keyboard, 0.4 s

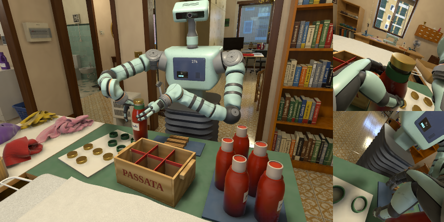R -176 388 931, 1 100 0, 81 -1 58, 55, tips 12 5 104, 18 73 106, 3 73 105. L -128 331 841, -90 43 1, 0 0 100, 58, tips 12 -4 105, 17 -74 106, 2 -76 106. Base. Camera 534, -1 36 93, 100 3 0

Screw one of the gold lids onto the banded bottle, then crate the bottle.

R> a1 f71 w2 q1 x1 L> d3 r50 s20 x15
